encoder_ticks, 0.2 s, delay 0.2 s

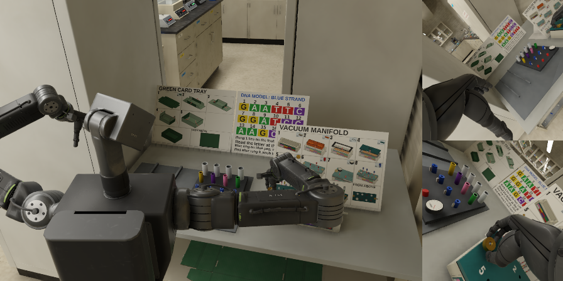R joints 65 93 -77 112 74 -42 21, 459 -427 903, 0 0 -100, 99 10 0, 21, tips 6 23 103, 22 57 105, 4 55 104, -9 36 47, -18 35 42. L joints 145 68 -107 126 106 -75 35, 399 205 1174, 0 0 -100, -91 42 0, 81, tips 13 10 103, 18 -89 104, 3 -90 105, -11 -90 102, -24 -88 86. Torso joints 683. Base. Camera -674 -291 1780, 86 6 -50, 5 -100 -4
2785,3105,1169,3325,2890,1568,2282,21,6,23,103,22,57,105,4,55,104,-9,36,47,-18,35,42,3700,2824,833,3480,3253,1189,2444,81,13,10,103,18,-89,104,3,-90,105,-11,-90,102,-24,-88,86,683,0,0,2048

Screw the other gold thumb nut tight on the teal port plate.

2785,3105,1169,3325,2898,1569,2269,34,12,16,104,21,63,105,5,63,105,-9,34,52,-17,32,48,3700,2824,833,3480,3253,1189,2444,81,13,10,103,18,-89,104,3,-90,105,-11,-90,102,-24,-88,86,683,0,0,2048
